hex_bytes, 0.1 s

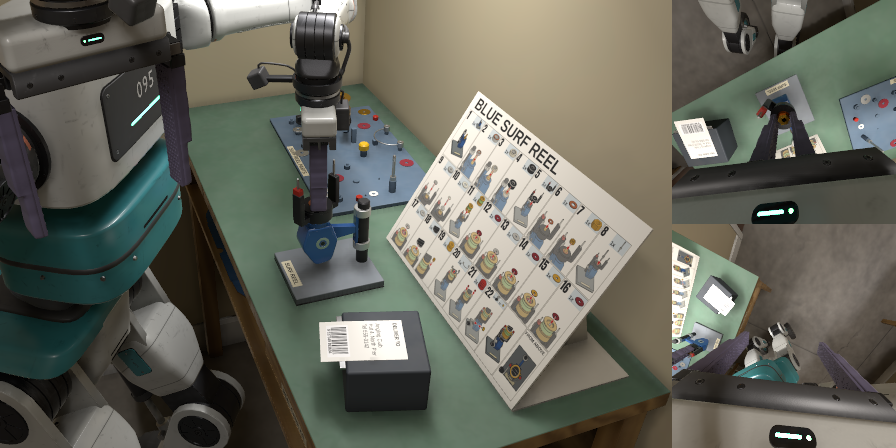R -199 353 560, 0 100 0, -78 0 -63, 128. L -20 604 956, 0 100 1, -6 -1 100, 22. Base. Camera 757, 1 56 83, 100 -1 0

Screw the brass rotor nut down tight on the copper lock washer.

8008008008008008000007FF8037FC8037FC909FF4800800800
